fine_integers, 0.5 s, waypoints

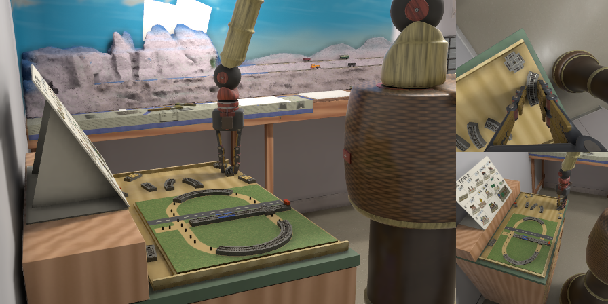R 510 -207 30, 0 0 -100, -99 15 0, 26. Base. Camera 595 1295 468, -5 -97 -25, -100 6 -3
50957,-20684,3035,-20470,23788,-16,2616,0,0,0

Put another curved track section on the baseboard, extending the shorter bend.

51514,-19587,5690,-20474,23787,-17,1618,16,-11,0
